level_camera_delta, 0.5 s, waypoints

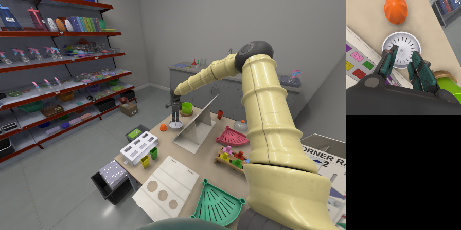R 21 574 762, -1 100 1, 5 -1 100, 36. Base. Camera 657, 0 58 82, 100 0 0

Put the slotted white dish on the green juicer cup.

R500501494499500500500 B500500500
